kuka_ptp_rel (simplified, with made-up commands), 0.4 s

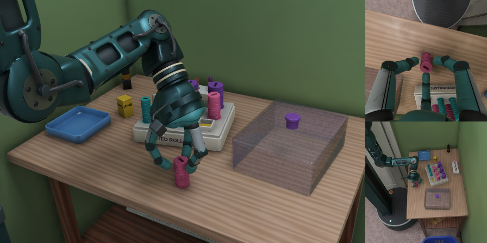R joints 8 -5 100 -40 -104 -82, 317 -103 859, -1 0 -100, 39 92 0, 37, tips 0 -27 153, 24 14 153, -23 14 152. Torso joints 810. Camera -260 -420 1309, 77 41 -49, 44 -89 -5

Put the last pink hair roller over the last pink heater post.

PTP_REL {A1 0.02, A2 0.03, A3 -0.25, A4 0.03, A5 0.19, A6 0.13}
GRIP(27.0)
SET_thumb({thumb_x 0.0, thumb_y 5.1, thumb_z 0.0})
SET_index({index_x -4.9, index_y -3.5, index_z 0.1})
SET_middle({middle_x 3.9, middle_y -3.5, middle_z 0.1})
